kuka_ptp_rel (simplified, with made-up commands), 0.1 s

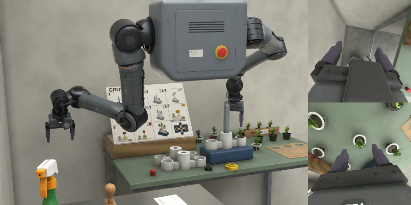R joints 71 55 -97 73 -65 -4 -33, 494 -447 120, 0 0 -100, -64 -77 0, 66. L joints 15 -11 39 104 55 -88 -95, 448 460 151, 43 0 -90, 0 -100 0, 94. Torso joints 559. Base. Camera -1333 606 624, 93 -31 -18, -32 -95 -2

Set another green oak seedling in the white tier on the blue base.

R: PTP_REL {A1 -1.77, A2 -1.36, A3 -0.23, A4 -2.26, A5 1.95, A6 0.05, A7 -0.43}
L: PTP_REL {A1 0.01, A2 0.12, A3 -0.01, A4 -0.02, A5 0.00, A6 -0.07, A7 0.02}
